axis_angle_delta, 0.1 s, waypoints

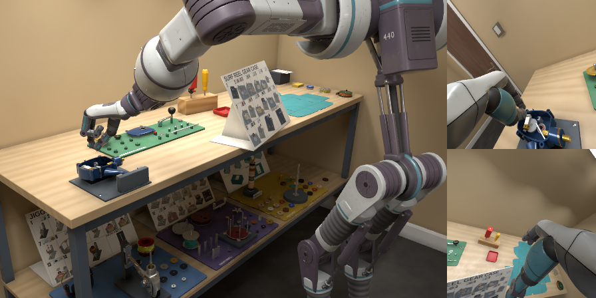R 597 67 567, 0 0 -100, 100 0 0, 119, tips 21 -14 152, 30 130 154, 6 130 155. L 301 808 120, 16 28 -95, -46 -82 -32, 0, tips 21 -51 152, 25 -67 155, 8 -55 85. Base. Camera -923 989 584, 83 -42 -37, -44 -90 3

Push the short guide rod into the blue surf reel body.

right position: 0.0 0.0 0.0; rotation: -0.11 0.59 0.80 0.1; thumb: 0.0 0.0 0.0
left position: 0.5 0.9 -0.2; rotation: 0.26 -0.09 0.96 12.9; thumb: 0.1 -0.2 -0.1; index: 0.1 0.2 -0.1; middle: 0.0 0.0 0.0
base: 0.0 0.0 0.0
